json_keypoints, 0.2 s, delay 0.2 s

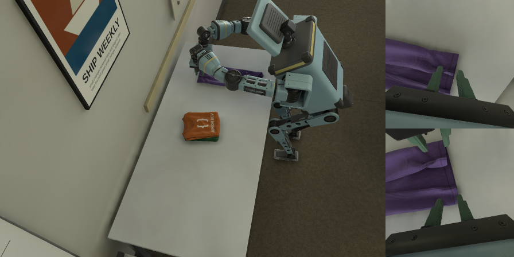R 686 -60 62, 1 24 -97, 100 0 1, 32. L 684 60 64, 1 -4 -100, 100 -1 1, 32. Base. Camera 194 1460 1638, 22 -51 -83, -96 -26 -10
{"right": {"points": [685.1, -88.9, 178.8, 660.3, -59.9, 62.1, 712.1, -59.8, 62.6]}, "left": {"points": [682.7, 65.0, 183.5, 709.6, 60.0, 63.8, 657.7, 60.5, 63.4]}, "base": [0.0, 0.0, 0.000]}

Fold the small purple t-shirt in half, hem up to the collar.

{"right": {"points": [685.2, -88.8, 171.7, 657.8, -59.1, 55.3, 713.6, -59.0, 55.6]}, "left": {"points": [679.0, 64.5, 176.5, 708.0, 59.5, 56.9, 652.0, 59.9, 56.4]}, "base": [0.0, 0.1, 0.000]}
